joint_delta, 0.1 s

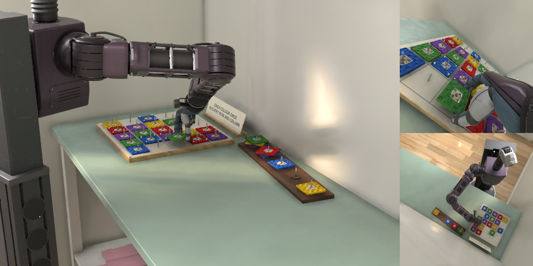R joints 85 35 -116 94 100 -27 -19, 479 -33 43, -7 1 -100, 35 94 -1, 55, tips 13 5 104, 20 72 105, 5 73 105, -8 35 50, -18 34 45. Torso joints 672. Base. Camera -774 -1384 717, 66 67 -34, 71 -70 -1

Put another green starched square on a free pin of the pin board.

R491495494491502510493485t500507500i500496500m500497499r500500500l500500500 T503 B500500500
